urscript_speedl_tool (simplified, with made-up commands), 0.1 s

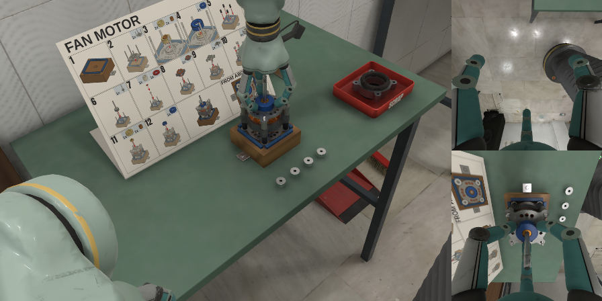R 37 549 664, 1 100 1, 16 1 -99, 40, tips 0 -28 147, 25 13 147, -24 13 146. L -127 445 125, 0 100 0, 35 0 94, 142, tips 0 82 147, 71 -41 147, -71 -41 147. Base. Camera 676, -5 72 69, 100 7 0

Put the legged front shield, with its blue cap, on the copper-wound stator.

right: speedl(in_tool([0.003, 0.000, -0.165, 0.00, 0.00, 0.00]), a=5)
right: rq_move(181)
right: set_thumb([0.000, 0.026, 0.000])
right: set_index([-0.025, -0.009, 0.000])
right: set_middle([0.020, -0.009, 0.000])
left: speedl(in_tool([0.000, 0.000, 0.000, 0.00, 0.00, 0.00]), a=5)
left: rq_move(0)
left: set_thumb([0.000, 0.000, 0.000])
left: set_index([0.000, 0.000, 0.000])
left: set_middle([0.000, 0.000, 0.000])
set_base([0.000, 0.000, 0.00])
